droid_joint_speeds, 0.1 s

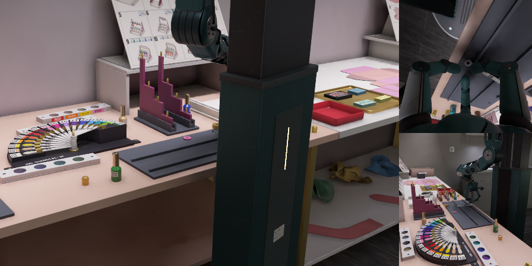R joints 78 -12 86 -35 -94 -60, 55 -188 33, 0 -1 -100, 97 -24 0, 20, tips 0 -18 136, 16 9 136, -16 9 137. Torso joints 835. Base. Camera -741 1040 564, 58 -74 -33, -78 -63 4

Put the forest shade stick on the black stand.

[0.02, 0.02, -0.15, 0.12, 0.00, 0.21, 0.87, 0.000, 0.000, 0.000, 0.000, 0.000, 0.000, 0.000, 0.000, 0.000, 0.000, 0.000, 0.000, 0.00]
